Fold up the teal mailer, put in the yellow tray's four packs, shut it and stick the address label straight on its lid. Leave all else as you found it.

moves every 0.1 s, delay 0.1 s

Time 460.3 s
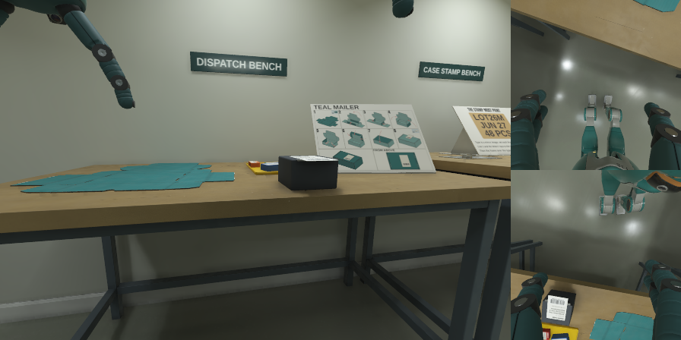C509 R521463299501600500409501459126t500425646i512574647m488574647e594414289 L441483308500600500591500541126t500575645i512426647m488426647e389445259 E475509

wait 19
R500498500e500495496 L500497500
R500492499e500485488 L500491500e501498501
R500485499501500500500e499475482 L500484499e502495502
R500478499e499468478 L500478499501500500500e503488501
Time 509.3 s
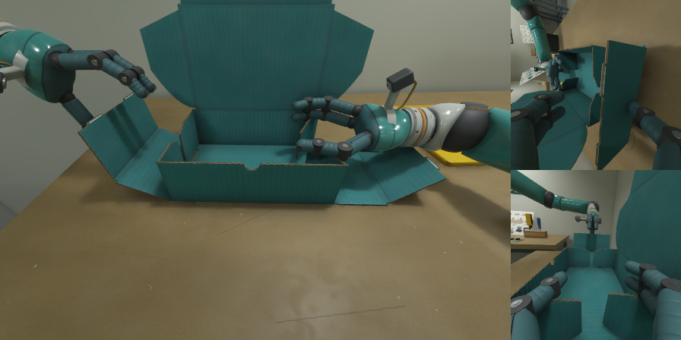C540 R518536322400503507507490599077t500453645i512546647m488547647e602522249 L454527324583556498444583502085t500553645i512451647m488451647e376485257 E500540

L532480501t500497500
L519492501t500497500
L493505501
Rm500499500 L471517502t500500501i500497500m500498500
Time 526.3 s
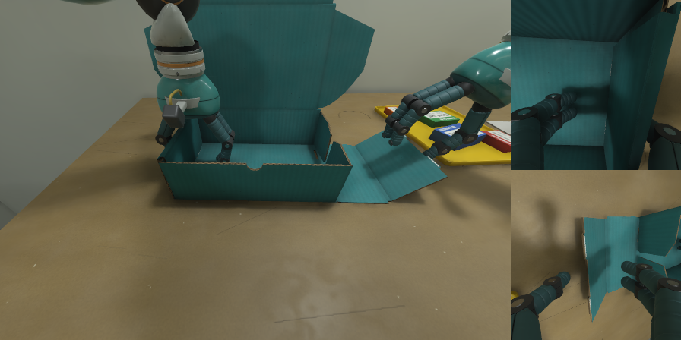C540 R565543320456590501410456503068t500457645i512542647m488542646e625485253 L475552324499600500400499503052t500537645i512467645m488467645e412476288 E500540

R495510502501500523500t500496500i500504500m500504500 Lm500493503
R488506503501500525500 Li500493502m500493502
R480501503501500524500t500496500i500504500m500504500 Li500492502m500492502
R475498502501500520500i500503500
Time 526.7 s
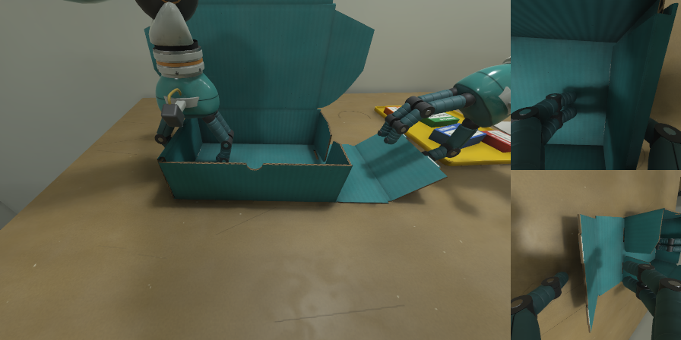C540 R562545321432573502427432502074t500453645i512545647m488545647e624494249 L474551324499600501400499503053t500537645i512467646m488467646e412476288 E500540

R476492502500500514500t500496500i500504500m500504500 Lm500491502
R482482502500500508500 Li500491502
R484471502e503490504 Lm500491502
R481462502e505484507 Li500491502m500490502
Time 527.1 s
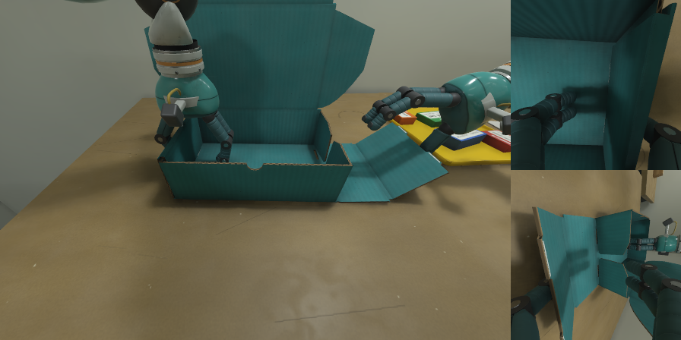C540 R552541321418557503443418502083t500448645i512549647m488549647e621501248 L474551324499600500400499503053t500537645i512466647m488466647e412476288 E500540

R473460502i500501500e501485510 Li500490502e507501502
R465465502t500503500e496490514
R465475502e493493515
R474488502t500503501 Lm500490501
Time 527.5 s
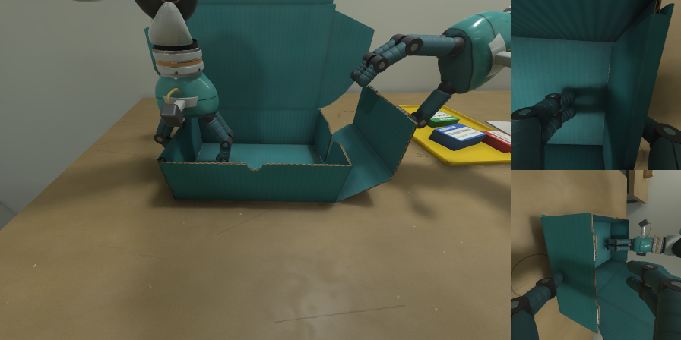C540 R541525321418557503443418501085t500447645i512550647m488549647e622494253 L474551324499600501400499503054t500537645i512465647m488465647e412475288 E500540

R494498502t500503501 Li500490501
R520510501 Lm500490501
R537526500500500502500t500500501i500502500m500503500 Lm500490501
R541544501500500504500t500498500
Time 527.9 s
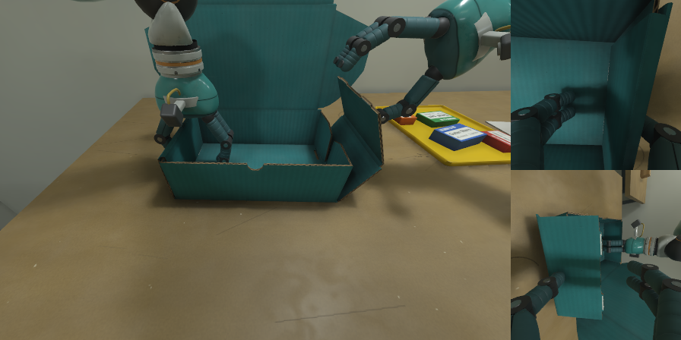C540 R539523321418557503443418502083t500450646i512550647m488549647e621494254 L474551324499600500400499503055t500537645i512465647m488465646e412475288 E500540

R525548501500500505500t500496500i500503500m500503500
R500537501500500505500t500496499m500502500
R486519502500500504500t500495499i500504500m500504500
R486502502500500504500m500503500 Li500490502
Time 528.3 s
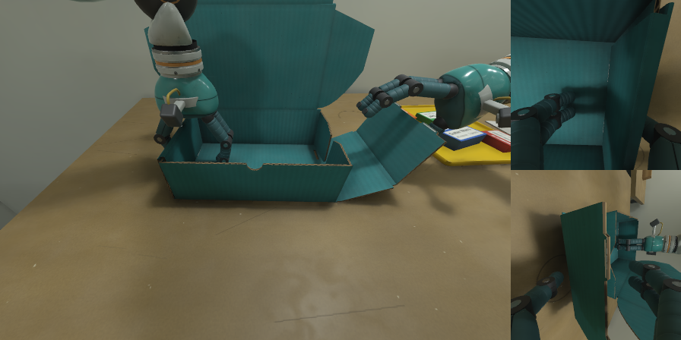C540 R548540321414551503449414501089t500447646i512552647m488552647e620503249 L474551324499600500400499503054t500537645i512465646m488465646e412475288 E500540

R490487502500500506500t500496500i500505500m500505500e500499501 Lm500490502
R491477501500500509500t500497500
R490475501500500512500t500497500i500504500m500503500
R488478501500500516500t500498500i500502500m500502500
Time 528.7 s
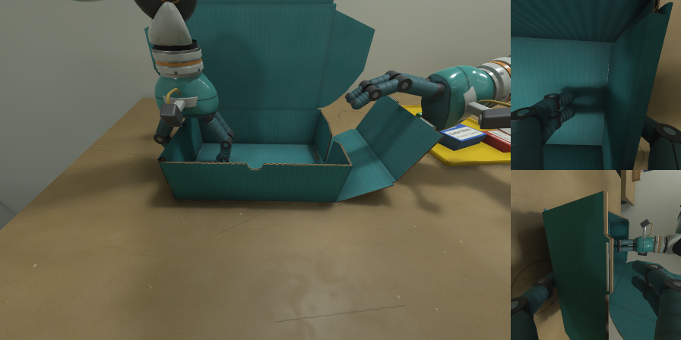C540 R543536321410543503457410501099t500441645i512557647m488557647e618505249 L474551324499600500400499503055t500537645i512464646m488464646e412475288 E500540

R488484502500500517500t500502501i500499500m500499500
R487492502500500515500t500504501
R487499502500500510500i500501500m500501500
R489503501t500509501i500497501m500496501
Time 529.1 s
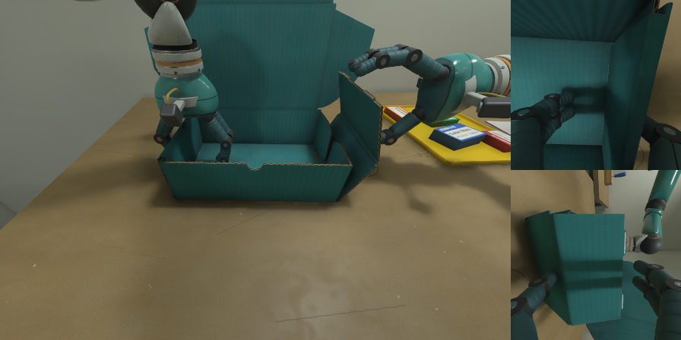C540 R537528321402522503478402501102t500439645i512558647m488558647e614511248 L474551324499600500400499503055t500537645i512465646m488465646e412475288 E500540

R492506501500500500500t500509501i500496501
R494509502500500497500t500508501i500495501m500495501
R496508502t500506500i500496500m500496500
R498505501500500499500t500505500i500496500m500496500
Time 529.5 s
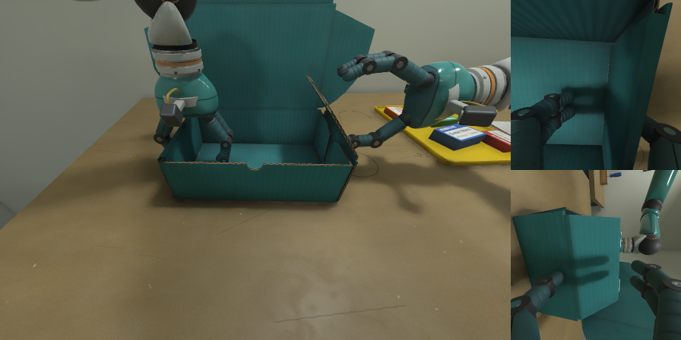C540 R534530321402520503480402500089t500448646i512555648m488554648e612513249 L474551324499600501400499503055t500537645i512464646m488465646e412475288 E500540

Rt500505500i500495500m500495500
Rt500506500i500494500m500494500
Rt500508500i500493500m500493500
Rt500510499i500492499m500492499
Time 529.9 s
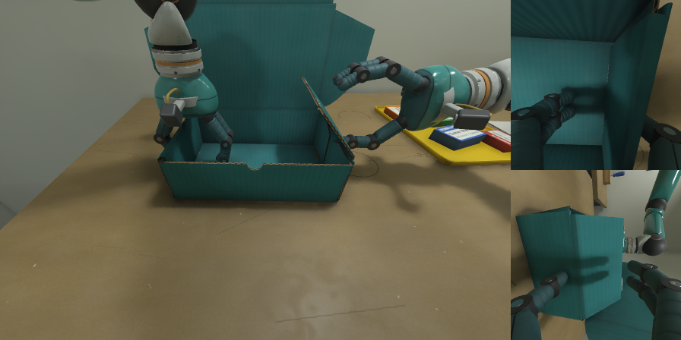C540 R533531321402521503479402500079t500453646i512549648m488549648e612513249 L474551324499600500400499503055t500537645i512464646m488465646e412475288 E500540

R497501502499500494500t500511499i500492499m500492499 Lm500489502
R491502502499500485500t500513498i500491499m500491499
R488502502499500478500t500497500i500501500m500501500e512471515
R488503501499500476500t500497500i500499500m500501500e510467519
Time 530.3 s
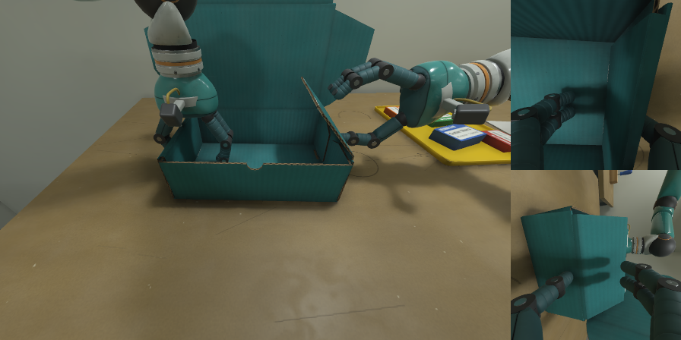C540 R532532321405532503468405501061t500461645i512540647m488539647e614510250 L474551324499600501400499503055t500537645i512465646m488465647e412475288 E500540

R489505501499500475500t500496501i500501500m500501500
R490508501499500473500t500500501i500498500m500498500 Li500490502
R490509502499500471500t500506500i500496500m500496500
R491509502499500469500m500496500
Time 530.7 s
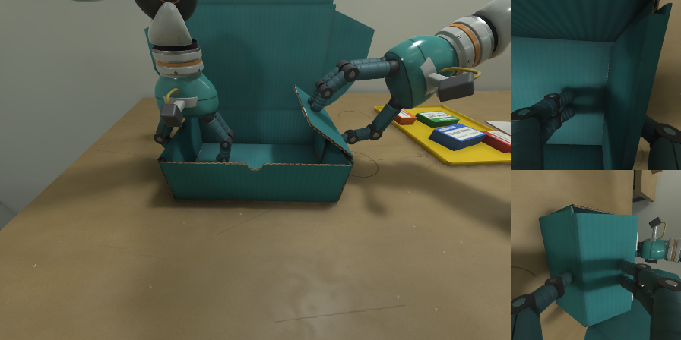C540 R528534321424565502435424502064t500459646i512540647m488540647e616496259 L474551324499600501400499503055t500537645i512464647m488464647e412475289 E500540

R491510501499500468500t500506499i500496499
R492510501499501468500
R493511501499501468500t500505500i500496500m500496500
R494511501498500469500t500505500i500496500m500496500
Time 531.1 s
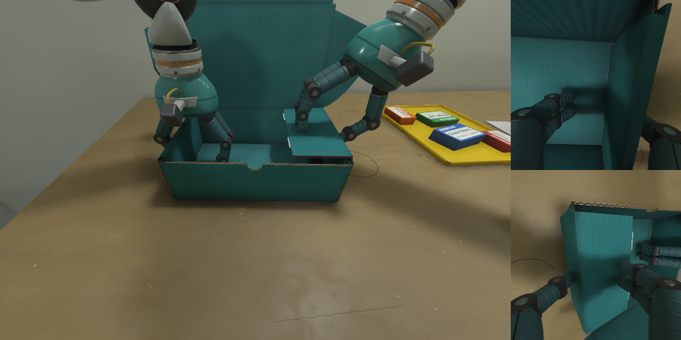C540 R526538322460592502408460503055t500464645i512536646m488536647e607485273 L474551324499600500400499503055t500537645i512464647m488464647e412475288 E500540

R496510502498500470500t500505500i500496500m500496500
R497510502499500471500t500506500i500496500m500496500
R498510501499500473500t500506499
R499509501499500476500t500507499i500497500m500496499 Lm500489501
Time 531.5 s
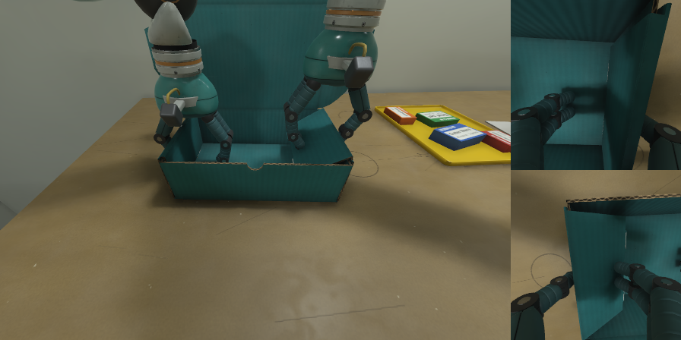C540 R526541322503600500400503503048t500467645i512532646m488532646e589479286 L474551324499600500400499503055t500537645i512464647m488464647e412475288 E500540

R501508501500500485500t500508499i500496500m500496499
R502508501500500496500t500508499i500496500m500496500 Li500490501
R503509501500500504500t500509499i500495500m500496500
R504509501500500507500t500509498i500494499m500494499
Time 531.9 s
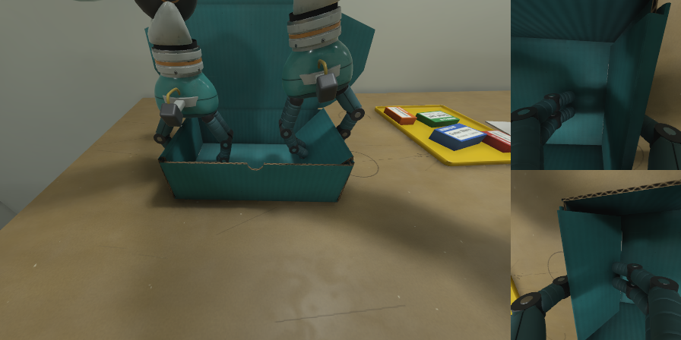C540 R527544322525597500403525503040t500471645i512528646m488528646e579478289 L474551324499600500400499503055t500537645i512464647m488464647e412475288 E500540

R504509501500500507500t500510498i500494499m500493499
R503509501500500507500t500510498i500493499m500493499
R503508501500500508500t500510498i500493499m500493499
R503509501500500508500t500511497i500493499m500494499
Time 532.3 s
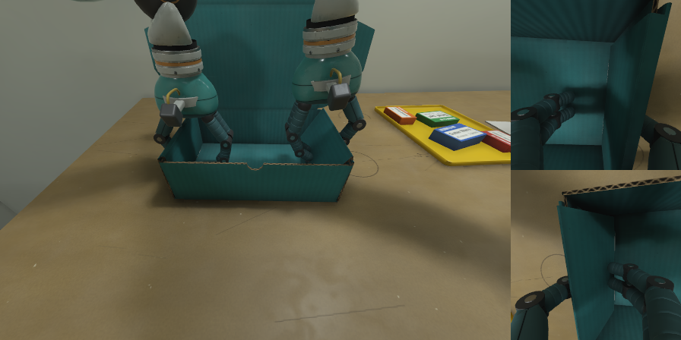C540 R528546322515599500401515503029t500476644i512523645m488523645e585480287 L474551324499600501400499503055t500537645i512464646m488464646e412475288 E500540

R504510501499500507500t500512497i500493499m500493499
R504509501499500506500t500512497i500492499m500492499 Li500491501m500490501
R504510501500500505500t500512497i500492498m500492498 Li500491502
R504510501500500505500t500512497i500491498m500490498 Lm500490502
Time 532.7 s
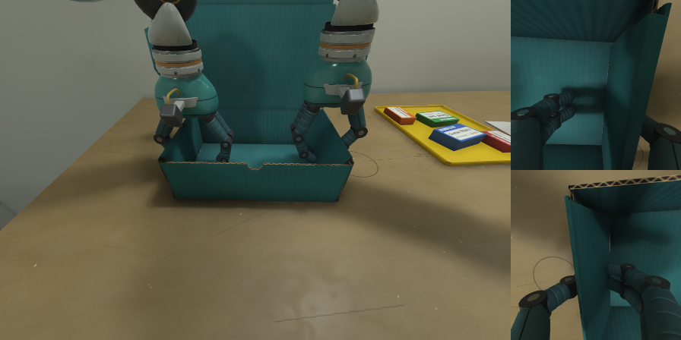C540 R529548322505600500400505503021t500481643i512520645m488520645e591482284 L474551324499600501400499503055t500537645i512464646m488464646e412475289 E500540

R504510501499500506500t500512496i500490497m500490497
R503508501499500508500t500512496i500490497m500490497e513503493
R503508501500500509500t500513496i500489497m500489497 Li500491502m500490502
R502508501500500509500
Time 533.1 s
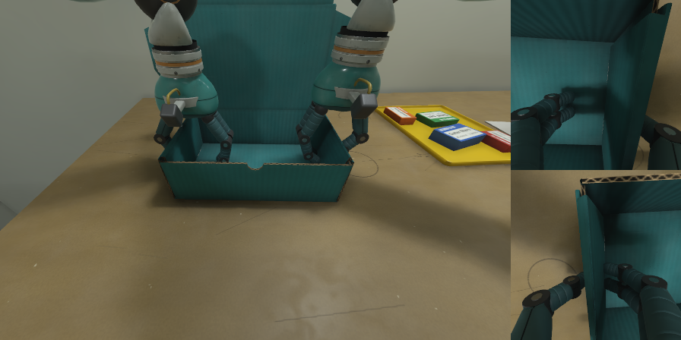C540 R530549322496600500400496503014t500485643i512516645m488516645e595483282 L474551325499600501400499503055t500537645i512464647m488464647e412475289 E500540

R501508501500500507500t500512495i500488496m500488496 Li500491502
R500507501
Rt500512495i500487495m500487495
hold
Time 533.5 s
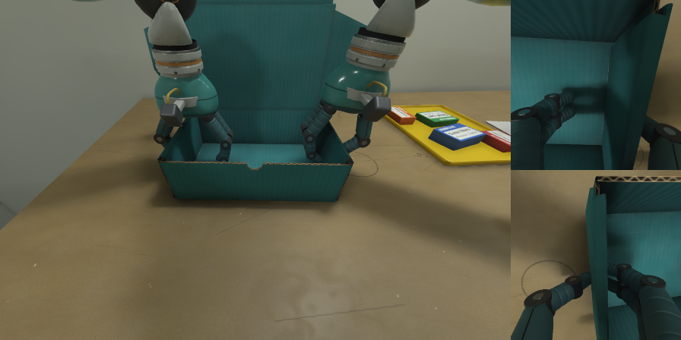C540 R531550322487599501401487503010t500488641i512515645m488515645e600484279 L474551325499600501400499503055t500537645i512465647m488465647e412475289 E500540

Rt500513496i500486495m500486495
Lt500502500i500489501m500488501
Rt500514495i500486494m500485494 L501501500i500488501m500487501
L502486501500500501500t500502500i500487501
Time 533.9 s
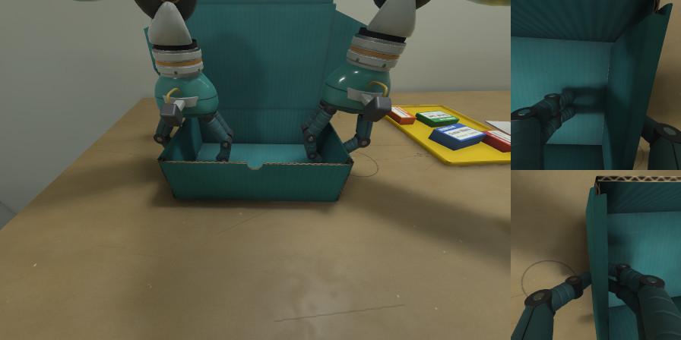C540 R531550322487599501401487503009t500488642i512514645m488514645e600484279 L474551325499600501400499503055t500537645i512465647m488465647e412475289 E500540

Rt500515493i500485493m500485493 L503470502m500491500
Rt500515494i500482493m500482493 L501459502500500500500i500504499m500504499
L502459500i500509499m500508499
Rt500516493i500482492m500482492 L503462500500500500500m500509499
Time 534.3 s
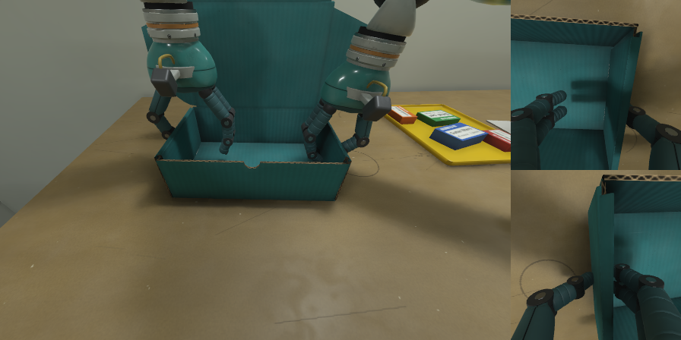C540 R531550322487599501401487503005t500491641i512513644m488513644e600484279 L474540324499600501400499503068t500539645i512454648m488453647e411469289 E500540

Rt500517492i500482491m500482491 L503468501e501480501
Rt500519491i500480490m500480490 L503474500498498499500t500503500i500499500m500499500
L506482499493492494500t500510500i500491500m500491500
L509487499487484487500
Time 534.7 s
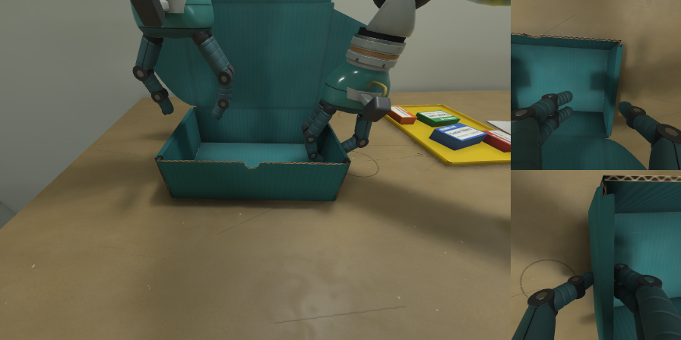C540 R531550322487599501401487503003t500491641i512512645m488512645e600484279 L476525324500600500400500502061t500540645i512461647m488461647e411461289 E500540

L512491499480475478500
Rt500517492 L516493498475467472500
L520497497472463469500
L525499496472462468500e479537484
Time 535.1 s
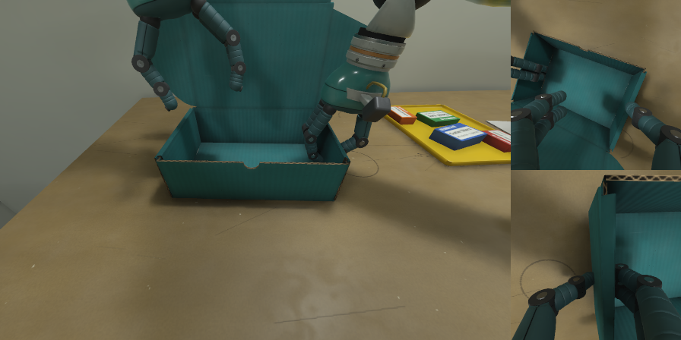C540 R531550322487599501401487503003t500492641i512512645m488512645e600484279 L482519323532593479409524465079t500549645i512453647m488453647e407467287 E500540

L533503498472464469500e483541482
L543507499474465471500e492546483
L557515499474467472500e504554483
L568519499476468473500e517558484
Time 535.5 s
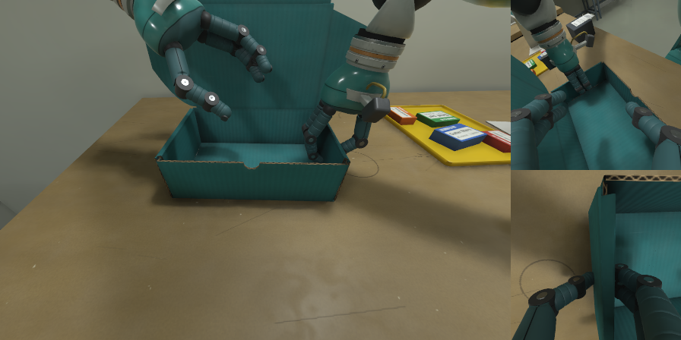C540 R531550322487599501401487503003t500492641i512512645m488512645e600484279 L497519322579557478456529415079t500549645i512452647m488452647e400485280 E500540

L563520499483477480500e525547490
L549518498492489490500
L534514498
L523512498500499500500
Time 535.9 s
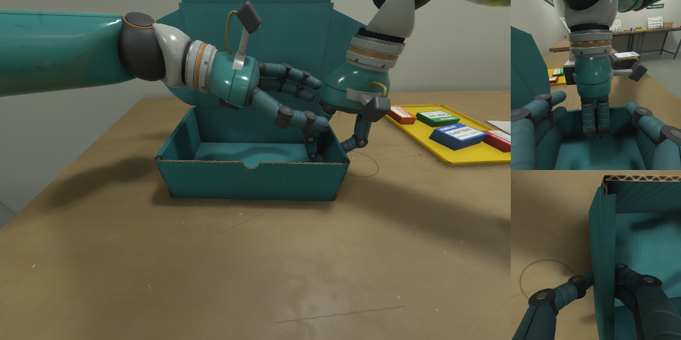C540 R531550322487599501401487503003t500492641i512512645m488512645e600484279 L522526322596528497493512401079t500549645i512452647m488452647e409503276 E500540

Rt500516493i500480490m500479489 L513508499
L505504500
hold
L500501500
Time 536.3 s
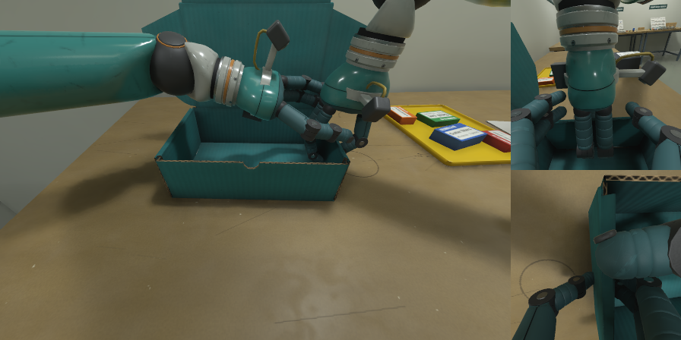C540 R531550322487599501401487503003t500492642i512512645m488511645e600484279 L529529322596528498494512401079t500549645i512452647m488452647e415505277 E500540

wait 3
L499501500
hold
L500500500
hold
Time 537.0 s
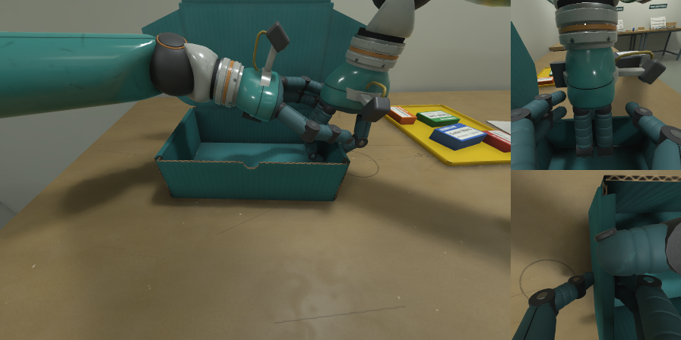C540 R531550322487599501401487503003t500492642i512512645m488511645e600484279 L529529321596528498494512401079t500549645i512452647m488452647e414505277 E500540

hold
R500504499t500513495i500482491m500482490 L498504502
R500502499500500499500t500507498i500486493m500486493 L497507504
Rt500504500i500489495m500488494 L498510503
R501503499500500500500t500503500i500490496m500490495 L499510501
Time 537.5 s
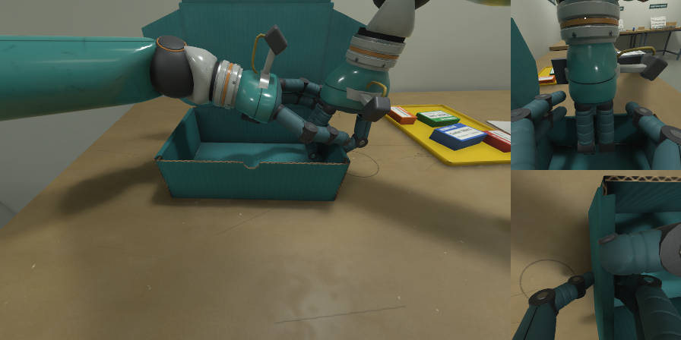C540 R531550322487599502401487503003t500491642i512512645m488512645e600484279 L528530322596528498494512401079t500549645i512452647m488452647e415506277 E500540

Rt500502500i500491496 L499512500
Rt500502500i500493497m500492497 L498516499
R501502500t500502500m500493497 L497521499
Rt500501500i500494498m500494497 L497524499
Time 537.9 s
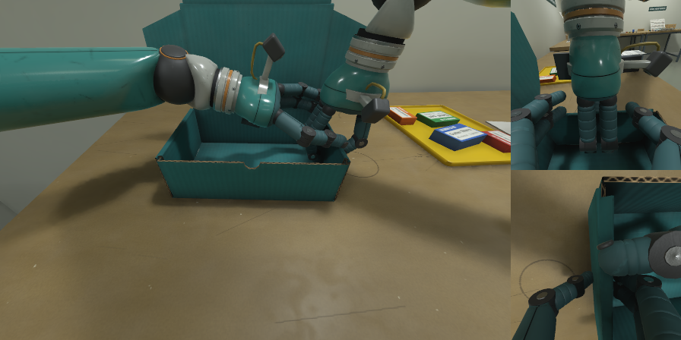C540 R531550322487599502401487503005t500489643i512511645m488511645e600484279 L528532323596526497494512401079t500549645i512452647m488452646e416508276 E500540

Ri500495498 L497524500
hold
Rt500503500i500494498 Lt500502501
Rm500494498 Lm500501501
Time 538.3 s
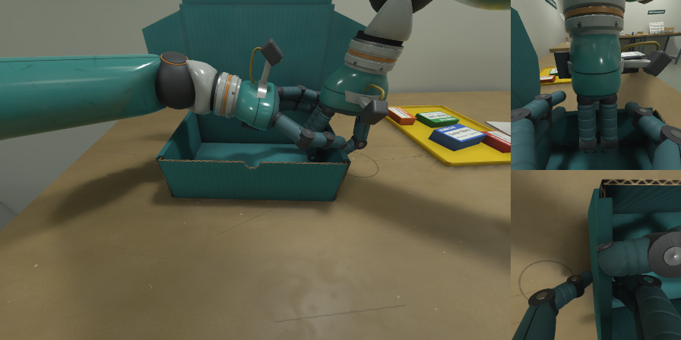C540 R531551322487599502401487503006t500489644i512511645m488511645e600485279 L528532323597525497494511401079t500548645i512452647m488451646e417510275 E500540

Rt500503499
hold
Ri500496498m500496498 L498521500t500505501i500497500m500499501
R501500500t500501500i500499499m500499499 L496512500t500506500m500498501
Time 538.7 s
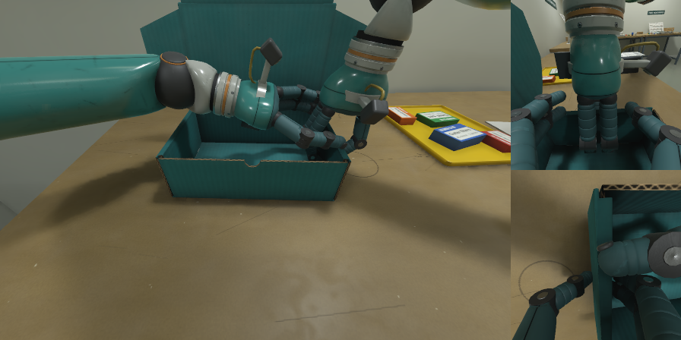C540 R531551322487599502401487503006t500488644i512511645m488511645e600485279 L528532323597524497494511401079t500548646i512452647m488451647e417510275 E500540

R501497499t500499500i500501500m500501500 L495501500t500506500
R500482499t500497500i500502500m500502500 L492490500t500507499e487486504
R500464500t500496500i500503500m500503500 L486480501m500497500e483482504
R499452500501500500500t500496500i500504500m500504500 L472474501502500502500t500502500m500499500e474478499
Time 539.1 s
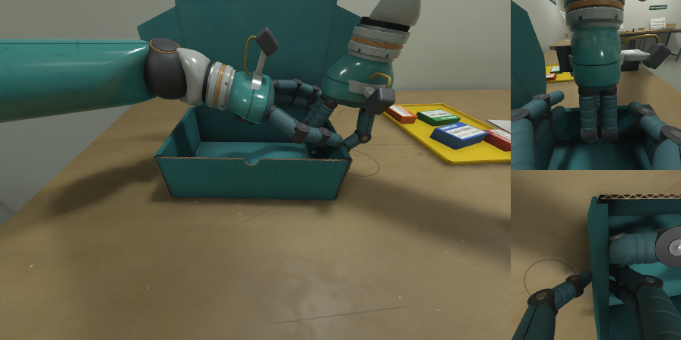C540 R530545321487599502401487503010t500486644i512513645m488513645e600483279 L525529322596528497494511401087t500554646i512450647m488450647e413506276 E500540

R500451498t500487501i500513501m500513501 L456479501501500504500t500498500m500500499e464478493
R501453496t500479501i500521501m500521501 L440481502500500506500t500497500e456475488
R504458490499500499500t500480500i500519501m500519501 L430484501499500507500t500493500i500504500m500502499e453474482
R512460474499500498500t500487500i500513501m500513501 L426484499498498507500t500487500i500512500m500510500e452471475
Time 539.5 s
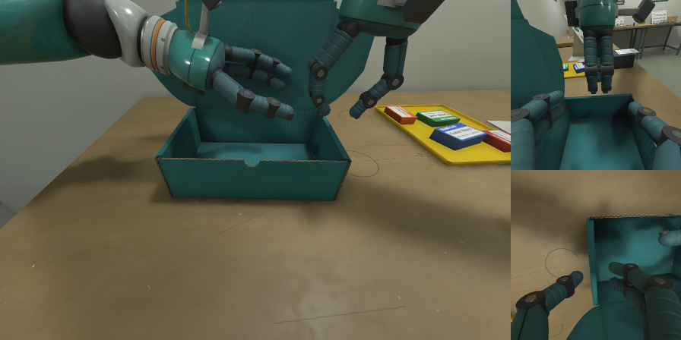C540 R531524320487599503401487503041t500470646i512529646m488529646e602472280 L504520323594534498494512401085t500553645i512450647m488450647e398497274 E500540

R519462458498500498500 L427485494498494507500m500512500e452469468
R522470453498500498500 L425486486496488508500t500492500i500512500m500512500e448464456
R520479458498500497500t500499500i500501500 L422486479494482508500t500496500i500512500m500512500e447455444
R512489475 L423487476493479508500t500495500i500512500m500512500e454447437
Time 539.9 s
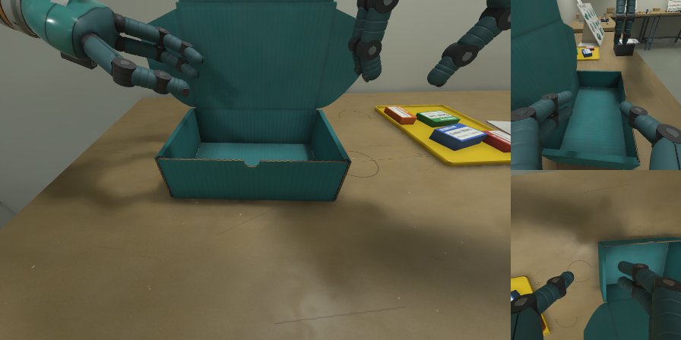C540 R539509303490600502401490503059t500462645i512537647m488537647e611463274 L472513320589545509506508401061t500540646i512463647m488462647e376483260 E500540

R504497491 L428488474493478508500t500489500i500512500m500512500e466441435
L440491477494480507500t500488500i500506500m500511500e480443444
L455493481495484505500t500488500i500506500m500505500
L475497490497491503500t500495500m500504500
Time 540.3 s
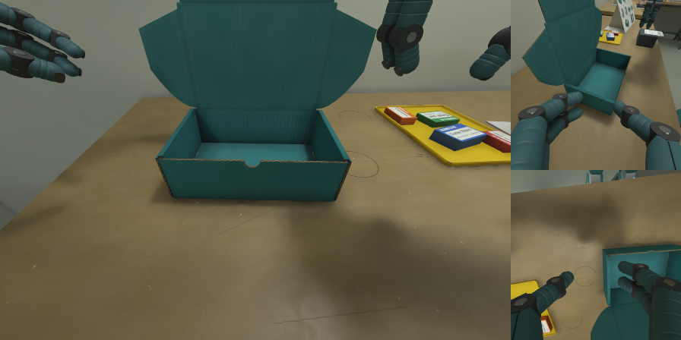C540 R541507299492600501400492503059t500461645i512538647m488537647e614461271 L444509310577556531536501407037t500529646i512475647m488476647e361458233 E500540

L491499497499497501500t500499500i500501500m500501500
Lt500496499i500504499m500504499
Lt500497500i500501500m500501500
Lt500496499i500503499m500502499
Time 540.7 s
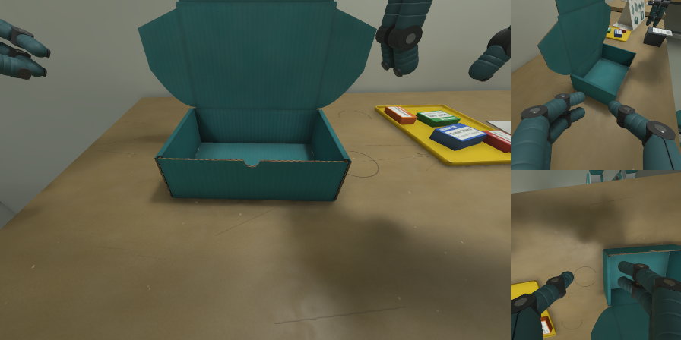C540 R541507299492600501400492503059t500461645i512538647m488537647e614461271 L439508308574558534541500409029t500524645i512478647m488479646e361451227 E500540

Lt500499500i500499500m500499500
R500501500
R500502499
hold
hold
